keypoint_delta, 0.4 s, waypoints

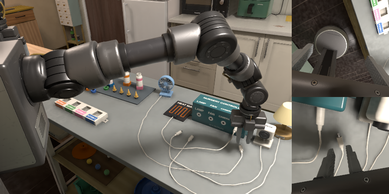R 339 607 659, 0 100 0, 98 0 -21, 24. L -503 300 770, 0 100 0, 96 0 27, 110. Base. Camera 665, -3 52 85, 100 5 0

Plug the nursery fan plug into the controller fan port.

R501545498500499501500499501 L500500500 B500500500
